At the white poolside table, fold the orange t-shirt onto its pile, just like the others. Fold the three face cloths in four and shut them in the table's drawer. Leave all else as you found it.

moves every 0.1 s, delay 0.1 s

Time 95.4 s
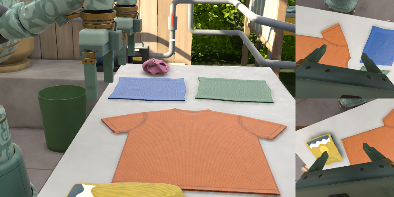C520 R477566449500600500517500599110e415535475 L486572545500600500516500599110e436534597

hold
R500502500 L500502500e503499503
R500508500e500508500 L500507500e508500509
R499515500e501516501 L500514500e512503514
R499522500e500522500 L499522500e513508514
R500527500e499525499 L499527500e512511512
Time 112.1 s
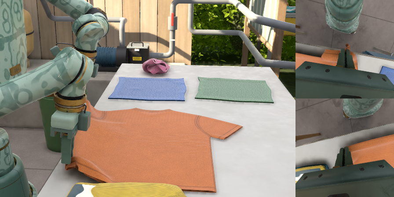C520 R456609453490599501509500600004e394575437 L449601535482598502509500600003e453552607

R509489499499500491500e496503505 L522477497499500490500
R511490499499500491500 L526479497499500489500
R513491499499500490500 L530481497499500489500
R515492499498500489500 L532484497499500489500
R515493499498500489500 L534487497499500488500e504495498
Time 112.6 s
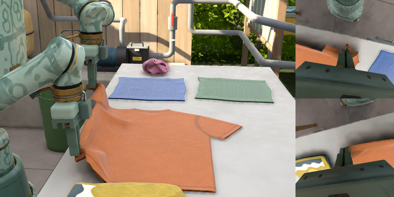C520 R462604452507600500509500600004e392577441 L463589533501600500509500600003e459544606

R516495498498500490500 L537491496499500488500e501500497
R517497498499500490500e499507528 L538495496499500488500
R517499498499500489500e498506530 L538499496499500488500
R516501499498500489500 L538503497498500488500
R516502499498500489500 L537507497498500488500
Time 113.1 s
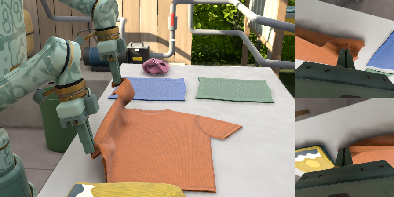C520 R471603451526596498509500600004e391580454 L482586532522598498510500600003e460543604

R516503499498500489500 L535511497499500488500
R514505498499500490500 L532514497499500488500
R513507498499500490500 L529517497498500488500
R511508499499500490500 L525520497498500488500
R510508499498500490500e490502515 L522522498499500489500
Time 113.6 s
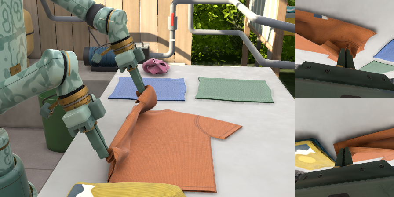C520 R479605450544590496509500600004e389581466 L500593530541591496510500600003e457548602

R508509499498500490500e488502509 L517523498499500489500
R506510499499500491500e487502506 L514524498498500490500
R504510499499500491500e487502504 L510525499498500490500
R503509500499500492500e486501502 L507524499499500491500
R502509500499499492500e486501501 L503523499499500491500
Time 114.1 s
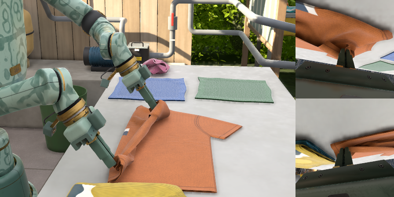C520 R482611450558581494509500600004e384582471 L508606529557582494510500600003e454553601

R501508500499499493500e488501501 L501520500499500493500
Re493501500 L499512500499500496500
hold
hold
hold
L500499501500500501500
